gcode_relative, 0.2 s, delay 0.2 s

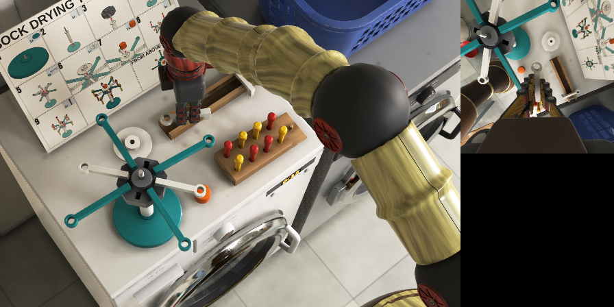R 672 -148 252, 0 0 -100, 78 -62 0, 11. Base. Camera 253 343 1496, 22 -35 -91, -78 -62 5

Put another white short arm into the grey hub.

G91 G1 X-10.6 Y46.2 Z27.7 A-0.1 B-0.2 C14.0 S0.0
